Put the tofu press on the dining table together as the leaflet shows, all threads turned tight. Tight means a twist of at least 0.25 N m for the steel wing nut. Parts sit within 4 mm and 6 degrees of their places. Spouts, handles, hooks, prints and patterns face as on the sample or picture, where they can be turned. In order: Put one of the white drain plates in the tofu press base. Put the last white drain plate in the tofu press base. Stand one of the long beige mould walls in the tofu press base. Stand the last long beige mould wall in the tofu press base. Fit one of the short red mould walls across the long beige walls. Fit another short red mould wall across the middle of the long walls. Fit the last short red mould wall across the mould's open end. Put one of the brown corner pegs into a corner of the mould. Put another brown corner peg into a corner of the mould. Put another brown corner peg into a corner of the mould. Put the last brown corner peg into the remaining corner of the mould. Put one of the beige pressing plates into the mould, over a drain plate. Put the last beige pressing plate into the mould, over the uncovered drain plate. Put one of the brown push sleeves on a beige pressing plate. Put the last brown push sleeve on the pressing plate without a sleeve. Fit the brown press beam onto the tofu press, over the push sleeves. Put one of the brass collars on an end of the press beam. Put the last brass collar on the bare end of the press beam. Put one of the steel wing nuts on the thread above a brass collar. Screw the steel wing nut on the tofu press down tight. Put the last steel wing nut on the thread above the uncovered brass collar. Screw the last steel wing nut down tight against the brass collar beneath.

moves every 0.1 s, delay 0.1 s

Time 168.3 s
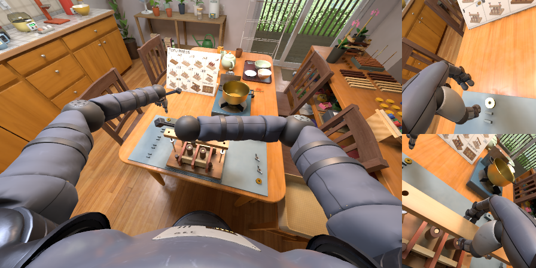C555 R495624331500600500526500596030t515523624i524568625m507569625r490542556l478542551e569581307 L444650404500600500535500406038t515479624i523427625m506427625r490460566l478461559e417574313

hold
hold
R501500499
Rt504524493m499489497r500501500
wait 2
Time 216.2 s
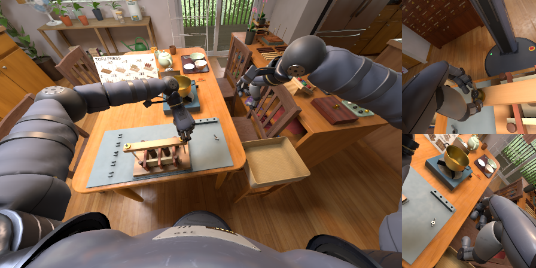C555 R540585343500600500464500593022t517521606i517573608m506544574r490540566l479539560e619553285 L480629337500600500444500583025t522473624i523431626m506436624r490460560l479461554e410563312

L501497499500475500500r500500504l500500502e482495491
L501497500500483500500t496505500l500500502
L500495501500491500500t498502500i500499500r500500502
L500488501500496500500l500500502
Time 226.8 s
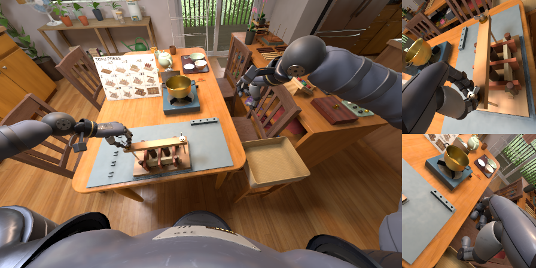C555 R540585343500600500464500593022t517521606i517573608m506544574r490540566l479539560e619553285 L417629326501600500423500436009t515467624i523444625m506444625r490457556l478458551e363555246

L500499499t500502500i499498500m500498500
Lt500503500i499497500m500497500
L500499501t500504500i500496500m500496500
L498498505500500501500t500511500i500486499m500486499r500501502l500500502
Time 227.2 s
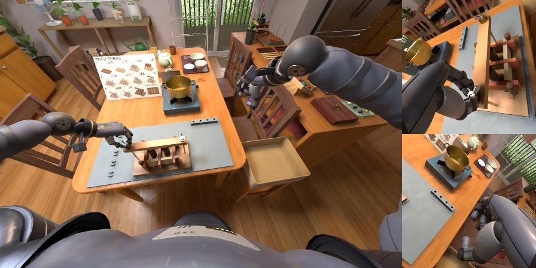C555 R540585343500600500464500593022t517521606i517573608m506544574r490540566l479539560e619553285 L417629326501600499423500436014t515470624i523441626m506441626r490457556l478458551e363555245

L496498510t500516500i500480499m500479499r500502506l501502505
L500499515t500511500i500485500m500484500r500501504l501503506
L504499516r500501503l500501503
L503499511m501499500r500502504l500500502
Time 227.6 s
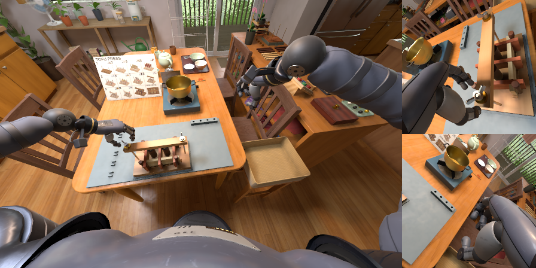C555 R540585343500600500464500593022t517521606i517573608m506544574r490540566l479539560e620553285 L416628330500600499423500436046t515483624i523423625m506423625r490459560l478460555e364556249

L501500503l500500502
hold
L500500499r500500502
L501500502l501500501
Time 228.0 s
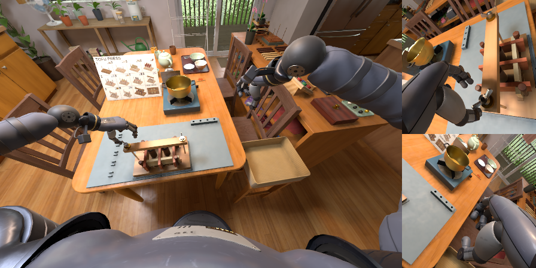C555 R540585343500600500464500593022t517521606i517573608m506544574r490540566l479539560e619553285 L417628332500600499423500436049t515485624i523422625m507422625r490461564l478460558e364557251

L509500511500497500500r500499501
L517501517500493500500r500499501
L523501511501492500500l500501501
L525500500501492500500t500496500
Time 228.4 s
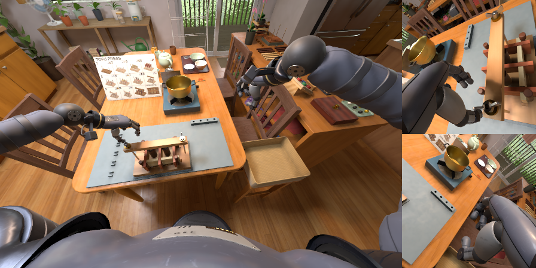C555 R540585344500600500464500593022t517521606i517573608m506544574r490540566l479539560e620553285 L421629336500600499426499433052t515488624i523422625m507422625r490460566l479460559e365558256

L519499486500491500500t501495500
L509499475500491500500t503495500
L495499473500492500500
L482500477500492500500t505499500
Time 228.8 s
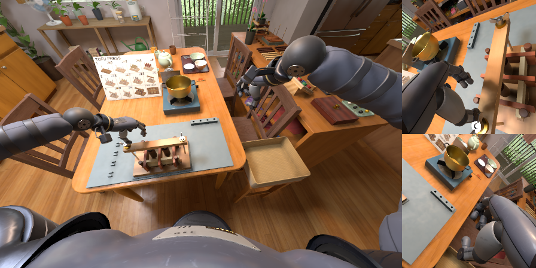C555 R540585343500600500464500593022t517521606i517573608m506544574r490540566l479539560e619553285 L428628332499600500435500424046t512483624i523422625m507422625r490460566l479461560e365557254

L473501490500491500500t504503501
L470502504500491500500t503505501
L476501518500492500500t500506501
L486501527500492500500t497505500
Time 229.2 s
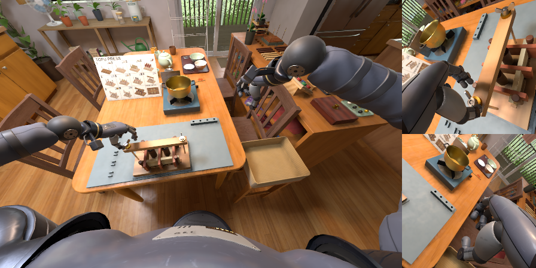C555 R540585344500600500464500593022t517521606i517573608m506544574r490540566l479539560e619553285 L418628328500600500445500416045t519481624i523422625m507422625r490460566l479461560e363555245

L501501529500492500500t495503500
L514500524500492500500t495499499
L523499512501492500500t496497499
L526499499501492500500t498495499
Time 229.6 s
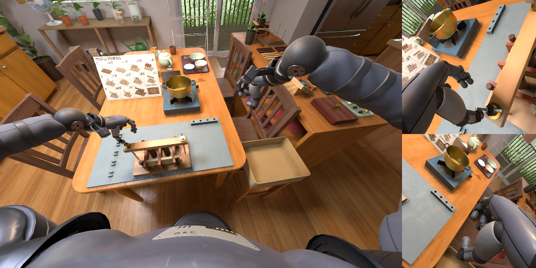C555 R540585343500600500464500593022t517521606i517573608m506544574r490540566l479539560e620553285 L417629339500600499456499410053t515490625i523422625m507422625r490460566l479461560e365557253

L521499485500492500500t500494500
L512500475500491500500t503495500
L498500471500491500500t505497501
L485501474499492500500t506500501
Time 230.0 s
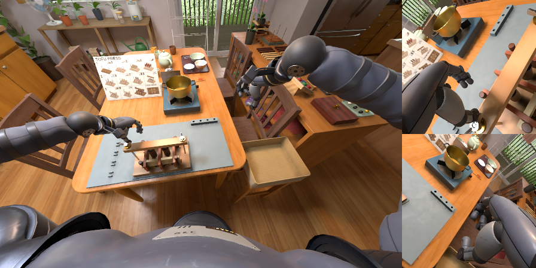C555 R540585343500600500464500593022t517521606i517573608m506544574r490540566l479539560e620553285 L425629334500600500468500405046t510483624i523422625m507422625r490460566l479461560e365558254

L475502484499492500500t505504501
L469502497500491500500t503506501
L473501512500491500500t500506500
L482501524500492500500t497505500
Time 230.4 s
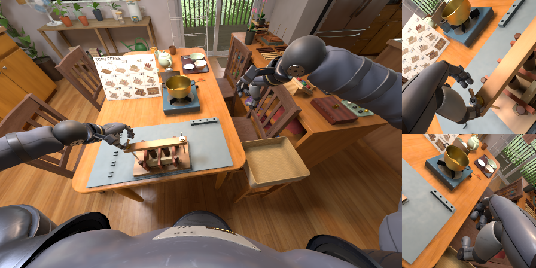C555 R540585344500600500464500593022t517521606i517573608m506544574r490540566l479539560e619553285 L416629329500600500480500402045t520482625i523422625m507422625r490460566l479461560e363555245

L497501528500492500500t495502500
L510501525500492500500
L521500514500492501500t497496500
L526499501500492501500t499494500e504504522
